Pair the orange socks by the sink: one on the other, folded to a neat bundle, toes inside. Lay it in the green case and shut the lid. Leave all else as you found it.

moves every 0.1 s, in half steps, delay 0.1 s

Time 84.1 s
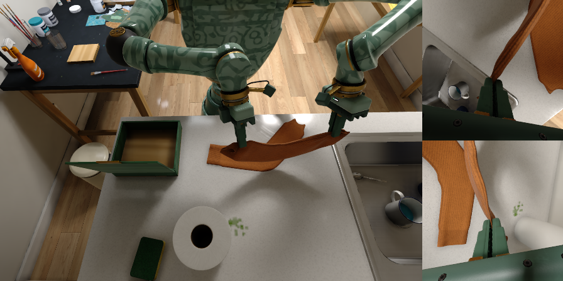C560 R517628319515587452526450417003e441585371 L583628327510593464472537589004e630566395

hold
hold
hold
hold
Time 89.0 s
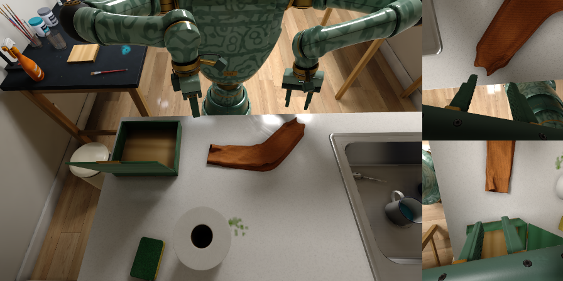C560 R482621344505598479515478404030e414574383 L570643364510598484406515530050e632577393

R402500489512514502500 L507500491502448512500
R402500489514514502500 L509502491502448514500
R404502489514514502500 L507502493504448514500
R408506490515516504500 L507502493504448514500
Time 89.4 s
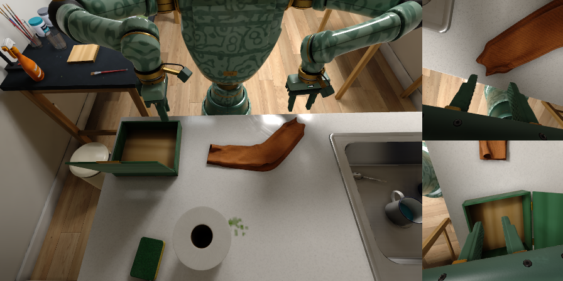C560 R460621341503599489504488401030e403575391 L571644362506599490401505491050e634581395

R416508493515518504500 L507504491504448512500
R437506495512514502500 L505506491504446512500
R457506496510510501500 L505506491502446514500e508512511
R480504499 L505506493502448514500
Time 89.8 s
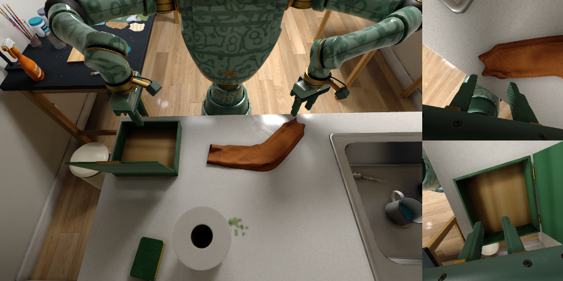C560 R443623340501600499493499400030e398576396 L572645360500600494413497451050e636585397

R494500501 L505506495502452512500
L504504497501470508500
hold
hold
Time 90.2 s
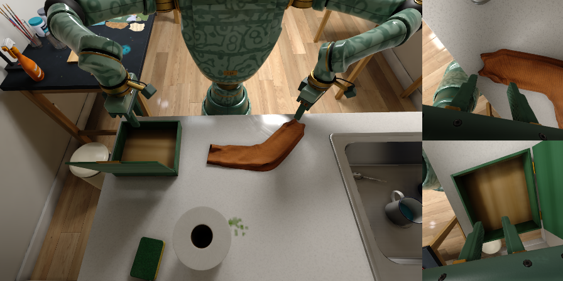C560 R442623339500600500492500400030e398576397 L573646359494600494430491429050e639588400

hold
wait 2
R502498502
hold
hold
